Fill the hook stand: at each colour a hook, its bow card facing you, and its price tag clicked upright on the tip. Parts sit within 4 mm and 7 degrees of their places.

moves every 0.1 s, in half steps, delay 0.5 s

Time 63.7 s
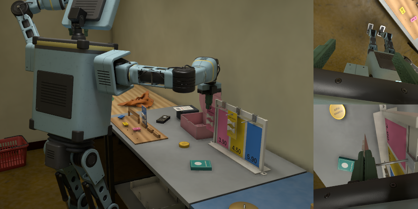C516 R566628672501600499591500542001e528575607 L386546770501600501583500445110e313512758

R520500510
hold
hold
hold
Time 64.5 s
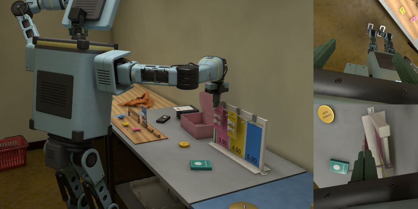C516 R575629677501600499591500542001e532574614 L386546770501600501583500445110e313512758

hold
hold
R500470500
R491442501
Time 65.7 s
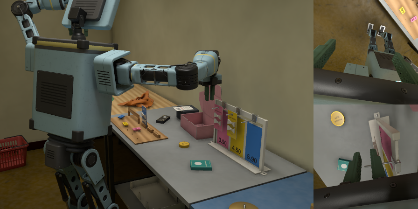C516 R562619681502600500591499542018e531574612 L386546770501600501583500445110e313512758

R419522565
R424522569
R424526572
R425524573
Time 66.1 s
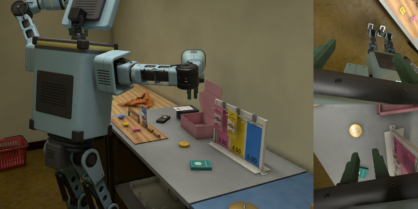C516 R541620692501600500591499542025e533573616 L386546770501600501583500445110e313512758

R424524572e511492595
R424524572
R424522572
R424524572
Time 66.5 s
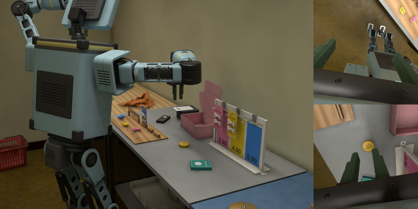C516 R524625706501600499591500542025e537572632 L386546770501600501583500445110e313512758

R426524572
R425524573e478504604
R424524572e471504604
R424522572
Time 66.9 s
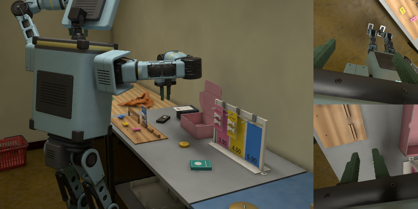C516 R508631722500600499591500542025e539571653 L386546770501600501583500445110e313512758

R426524568
R430520567
R441518555
R455514540
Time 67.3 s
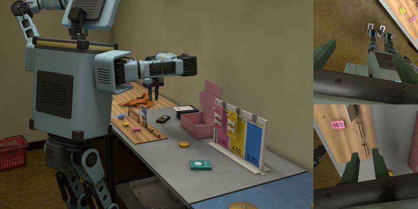C516 R492636738500600499591500542025e535572675 L386546770501600501583500445110e313512758

R476508522
hold
hold
hold
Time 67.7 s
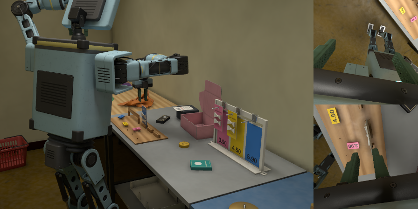C516 R477640752500600499591500542025e526576694 L386546770501600501583500445110e313512758

R517512507502500499500
R529528513502502496500e502504496
R528540512
R519544509500500497500
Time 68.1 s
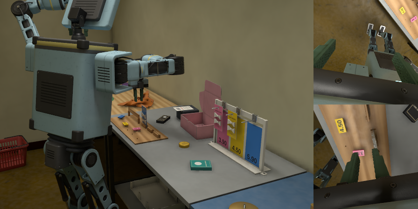C516 R474641755500600499591500542025e523577697 L386546770501600501583500445110e313512758

R511544505
R504538502
R500522500
R499508498
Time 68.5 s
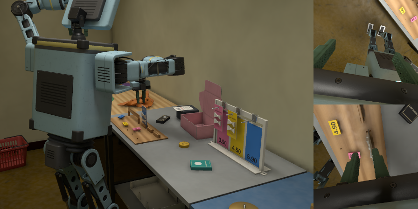C516 R478646757502600500591498542025e524578697 L386546770501600501583500445110e313512758

hold
hold
R500500500500500500474
hold
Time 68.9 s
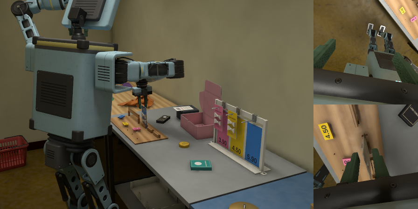C516 R480654757503600500591498542025e523583697 L386546770501600501583500445110e313512758

hold
hold
hold
hold
hold
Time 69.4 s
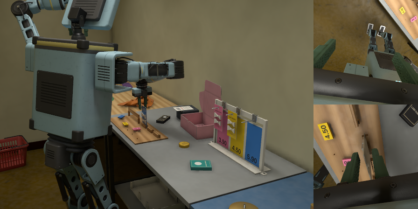C516 R480654757503600500591498542010e523583697 L386546770501600501583500445110e313512758

hold
R500470500
R503440493
R520434469
R540448442e540466439
R553458423e547470417
R558462417e546476406
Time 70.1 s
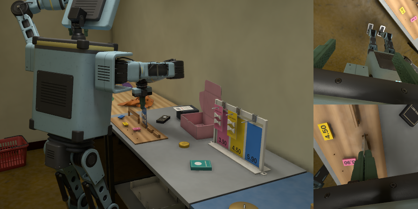C516 R480654757503600500591498542000e523582697 L386546770501600501583500445110e313512758

R558464417e540482400
R557468415e533486398
R559468414e525486394
R560472413e517490390
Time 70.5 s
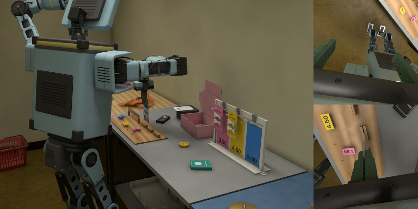C516 R485641749503600501591497542000e531575685 L386546770501600501583500445110e313512758

R562474414498500501500
R562476414
R562482414497500500500
R563484416497500500500
